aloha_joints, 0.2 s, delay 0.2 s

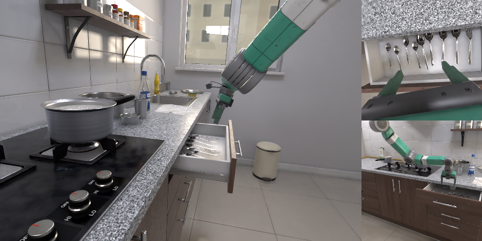R joints 118 -39 -112 78 -19 -98 83, 472 261 172, -6 28 -96, 99 11 -3, 99. Torso joints 333. Camera -497 257 395, 96 17 -24, 18 -98 5
[2.052, -0.679, -1.957, 1.353, -0.335, -1.706, 1.448, 0.90, 0.333]

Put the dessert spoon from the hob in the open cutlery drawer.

[2.053, -0.692, -1.956, 1.454, -0.342, -1.814, 1.415, 0.91, 0.334]
